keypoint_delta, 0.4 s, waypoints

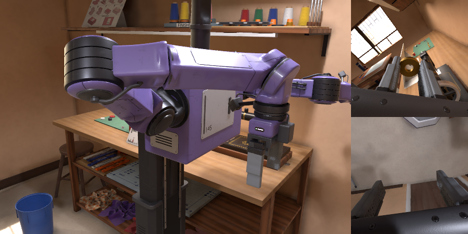R 192 291 569, 0 100 0, 62 0 78, 94. L 591 258 1315, -78 0 63, 44 71 55, 34. Base. Camera 1445, 0 29 96, 100 -1 0

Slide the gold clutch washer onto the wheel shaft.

R499500501 L493652496485475482516523519
